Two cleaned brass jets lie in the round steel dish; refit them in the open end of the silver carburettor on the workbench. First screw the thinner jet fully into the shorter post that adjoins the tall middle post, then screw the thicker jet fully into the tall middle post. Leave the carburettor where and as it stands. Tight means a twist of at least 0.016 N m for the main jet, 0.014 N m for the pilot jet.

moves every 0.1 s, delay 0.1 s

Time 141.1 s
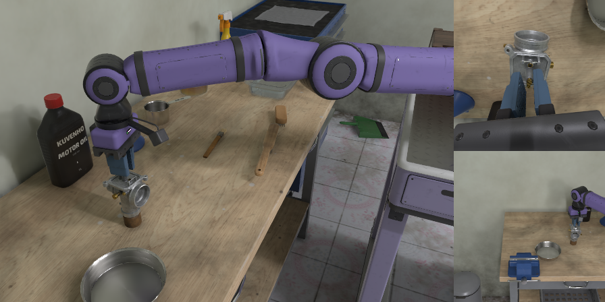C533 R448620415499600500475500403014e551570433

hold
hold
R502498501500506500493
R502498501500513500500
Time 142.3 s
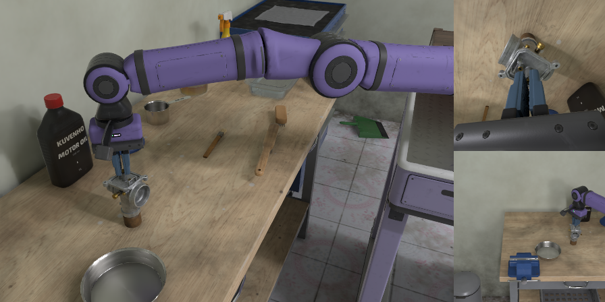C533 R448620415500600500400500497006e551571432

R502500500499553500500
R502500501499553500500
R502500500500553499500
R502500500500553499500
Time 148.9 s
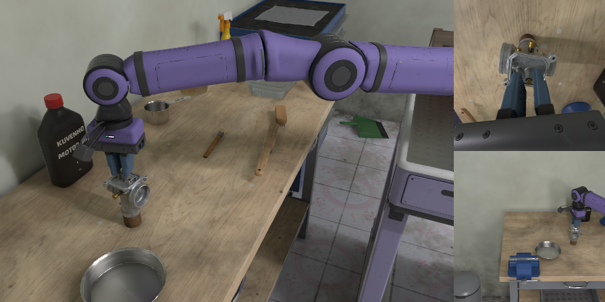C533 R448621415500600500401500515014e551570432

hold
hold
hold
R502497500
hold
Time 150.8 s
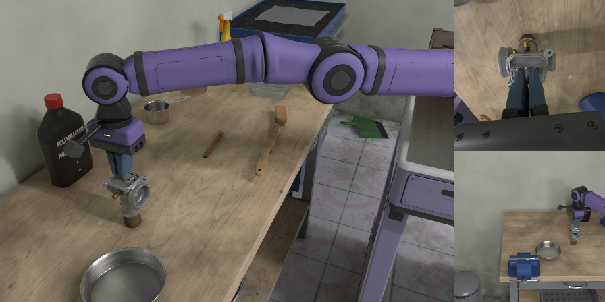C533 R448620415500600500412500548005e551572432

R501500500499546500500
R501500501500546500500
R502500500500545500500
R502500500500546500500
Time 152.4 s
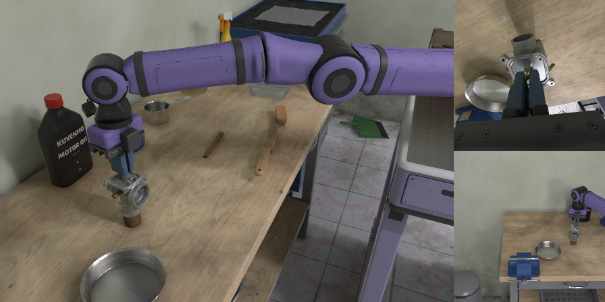C533 R448620415500600500556500583005e551571431

R501499501500510500500
R502499501500514500500
R502500501499517500500
R502499501499519500500
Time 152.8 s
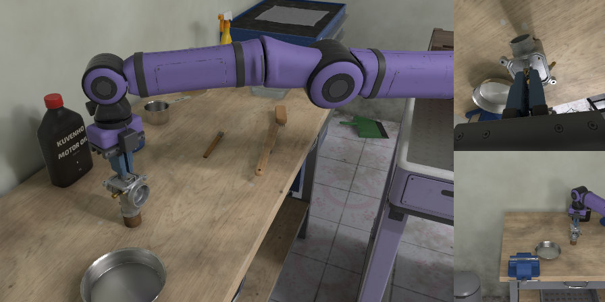C533 R448620415500600500569500572005e551573431

R502499501500519500500
R502499500500519500500
R502499500500518500500
R502499501500516500500
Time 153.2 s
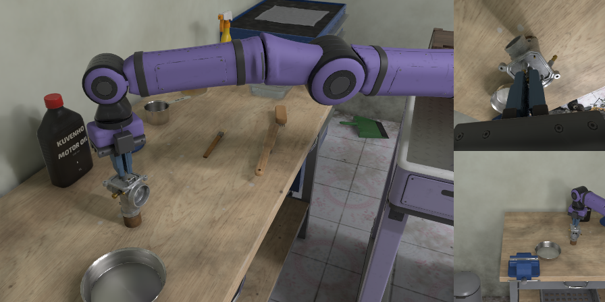C533 R448620415500600500588500547005e551572431

R502499501500512500500
R501499501500506500500
R501499501500502500500
R502499501
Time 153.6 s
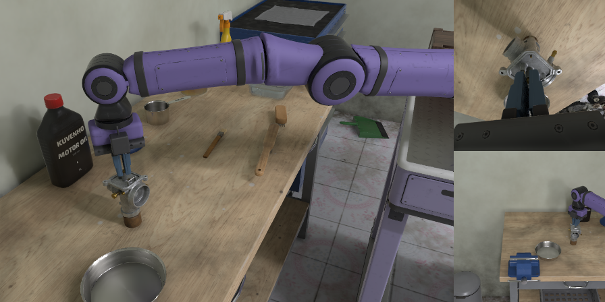C533 R448620415500600500593500537005e551574431

hold
hold
R502499501500503500500
R502499501500506500500
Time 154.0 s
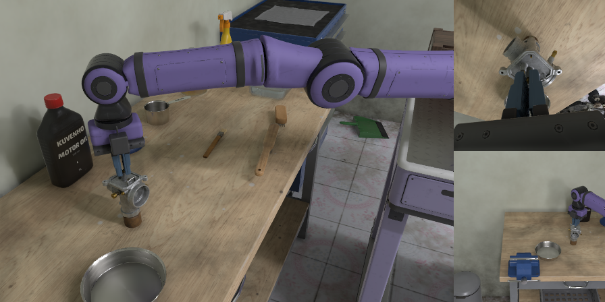C533 R448620415500600500594500535005e551573431

R502499501500507500500
R502499501500507500500
R502499500500505500500
hold
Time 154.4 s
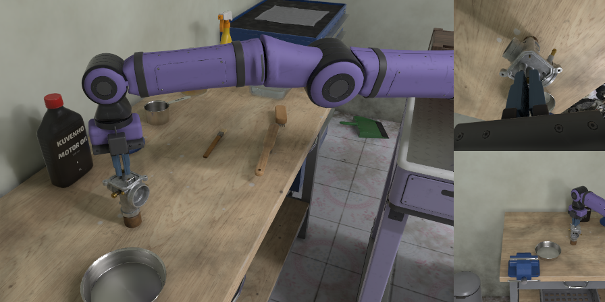C533 R448620415500600500596500526005e551573431

hold
R502499501
hold
hold
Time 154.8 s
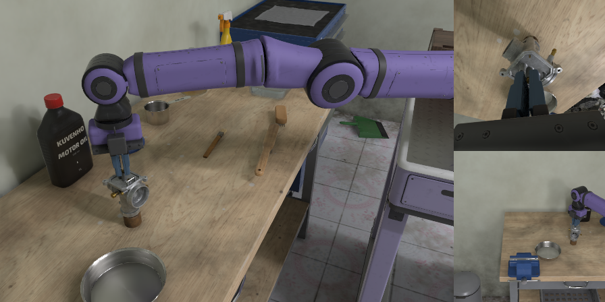C533 R448620415500600500597500526005e551574431

hold
hold
hold
R502500500
R501500500
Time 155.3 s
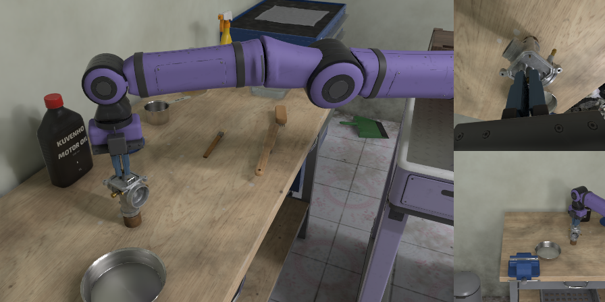C533 R448620415500600500597500526005e551574431

R501500500500503501500e500497501
R502500501500506501500e501491500
R502500500499507500500
R502500500499507500500
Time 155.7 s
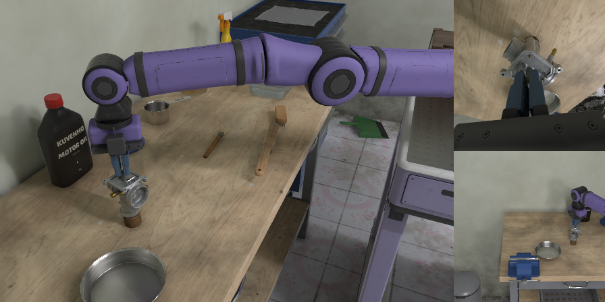C533 R448620415500600500598500520005e551573431

R502500501500505500500
hold
hold
R502499500
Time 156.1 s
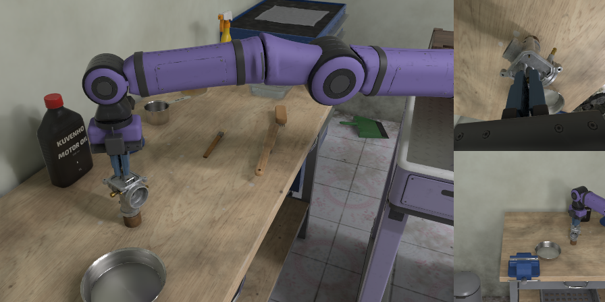C533 R448620415500600500599500515005e551572431

R502498500500500500540
R502497500500500500540
R502496500500500500540
R502496500500500500539
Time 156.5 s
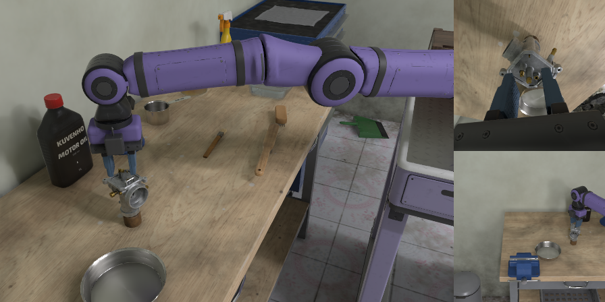C533 R448620415500600500599500515062e551573431

hold
hold
hold
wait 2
R502498501499494501500
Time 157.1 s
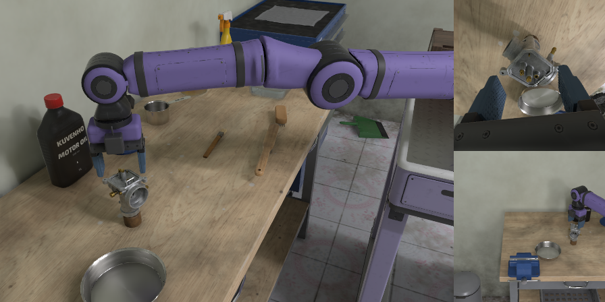C533 R448620415500600500599500517072e551574431

R502498501499486501500
R502497501500476500500
R502501500501469500500
R502503501501467500500
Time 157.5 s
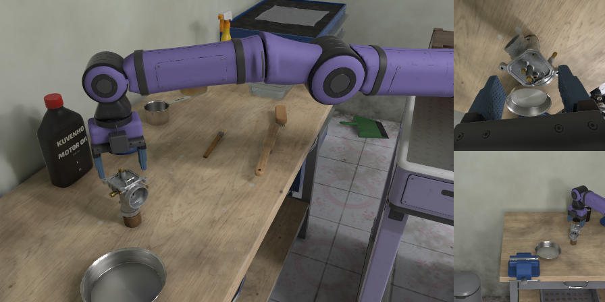C533 R448621415500600500588500547072e551572432

R503503500500470500500
R502508501500478500500
R502508500500485501500
R502508500500493500500
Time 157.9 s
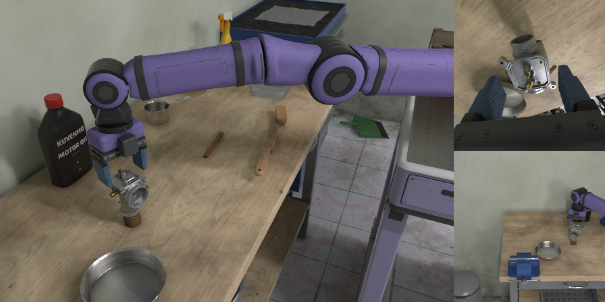C533 R448624415500600500567500575072e551571432

R502507501500498500500
R502507501
R502502501
hold
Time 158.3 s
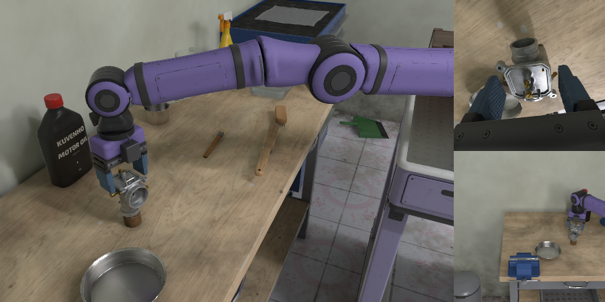C533 R448627415500600500565500576072e551571432

R501500501
hold
hold
hold
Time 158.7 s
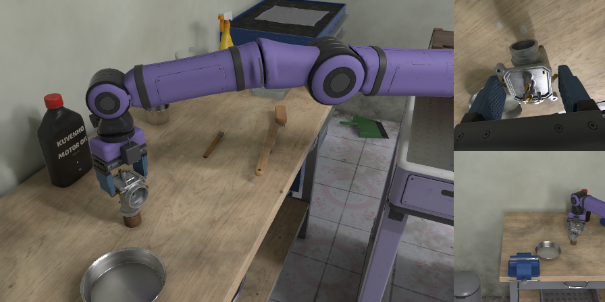C533 R448627415500600500565500576072e551572432

R502498500500500500497
hold
R502498500500500500497
hold
R502498501500500500497
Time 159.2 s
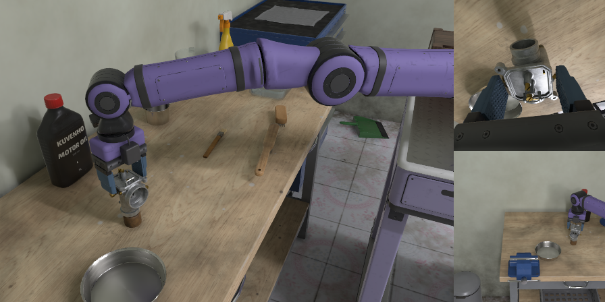C533 R448627415500600500565500576066e551573431

hold
R502499501500500500497
hold
R502498500500500501497
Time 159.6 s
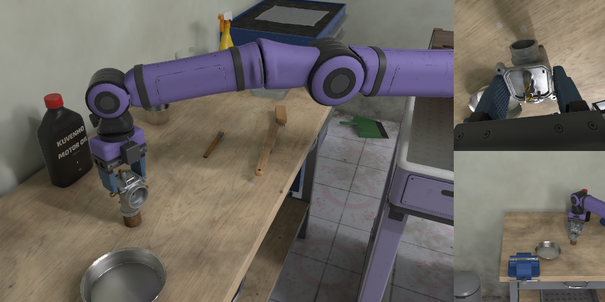C533 R448627415500600500565500576060e551573432

hold
R501497500500500500497
hold
R502499501500500500497
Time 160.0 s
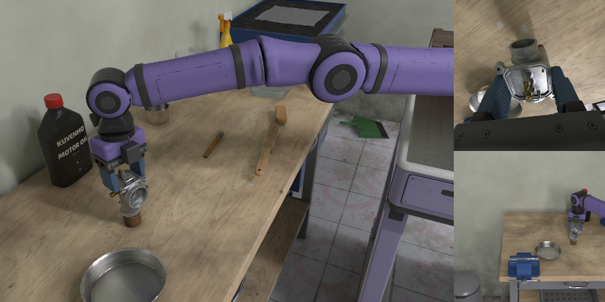C533 R448627415500600500565500576056e551573431

hold
hold
hold
R501498501
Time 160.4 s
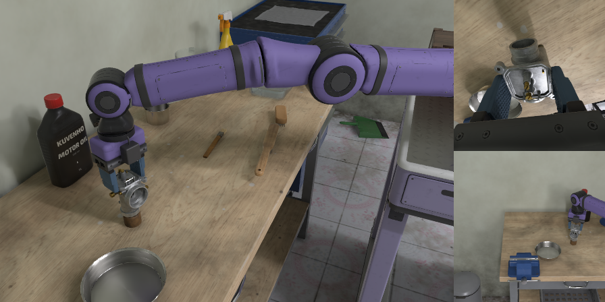C533 R448627415500600500565500576056e551572431

R502497501
R502496500500498500500
R502495500500496500500
R502495500500492501500
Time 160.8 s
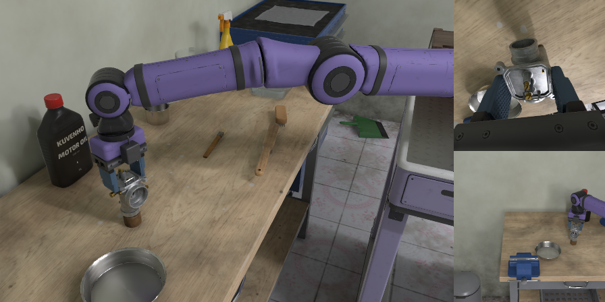C533 R448627414500600500563500578056e551573432

R503495500500489501500
R504495499500487500500
R504498499500486500500
R503498500500489500500
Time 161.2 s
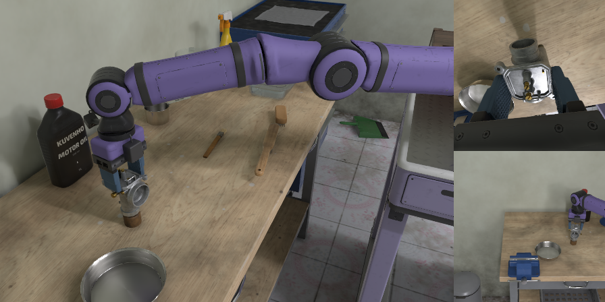C533 R449627414500600500550500587056e552569431

R502497500500492500500
R502498500
R502499500
hold
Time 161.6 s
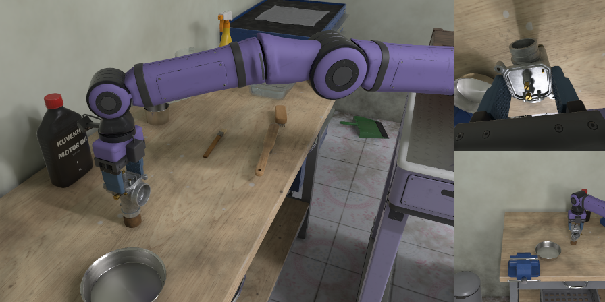C533 R449627414500600500541500591056e552569431

R502499501
hold
hold
R502499500500500500500
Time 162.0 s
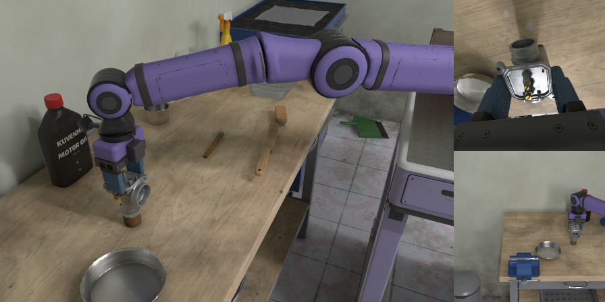C533 R449627414500600500541500591056e552568431

hold
R502499500500500500516
hold
hold
hold
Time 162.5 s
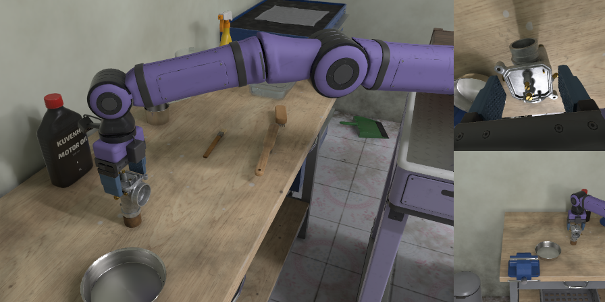C533 R449627414500600500541500591072e552568431

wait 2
R502491501
R504483501
R506474502
R510470502
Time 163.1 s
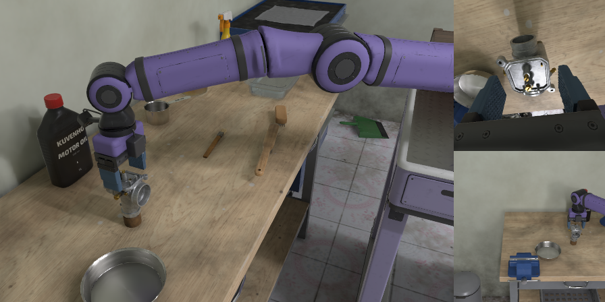C533 R450620414500600500541500591072e553563432

R519467503
R527468504
R528473504
R523480504
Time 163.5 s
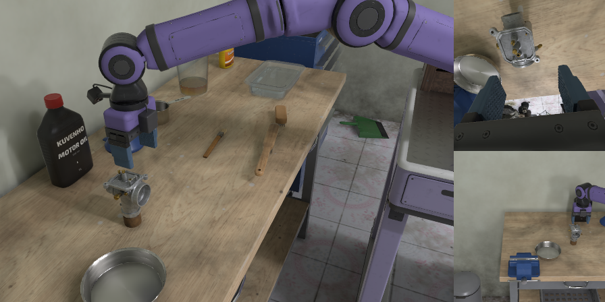C533 R459609416500600500541500591072e561539432

R517485503
R511489502
R506494501
R503497501
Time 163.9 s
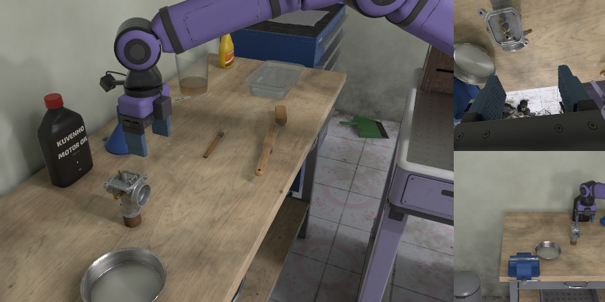C533 R464605416500600500541500591072e565531433

hold
hold
hold
hold
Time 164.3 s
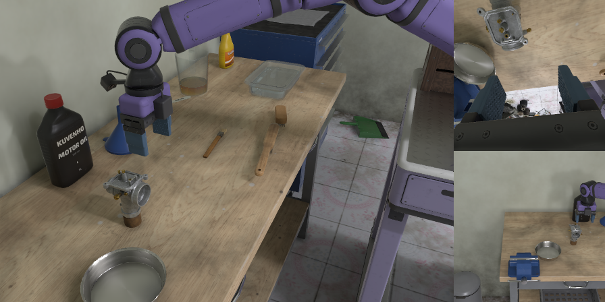C533 R464605416500600500541500591072e565531433

hold
hold
hold
hold
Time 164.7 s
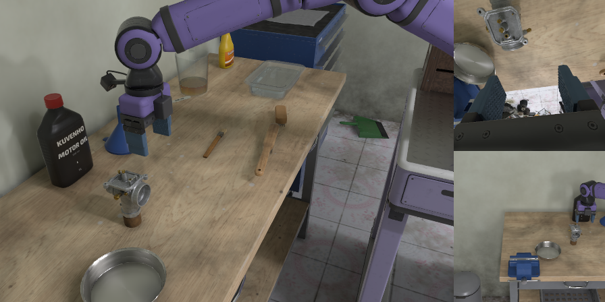C533 R464605416500600500541500591072e565531433

done
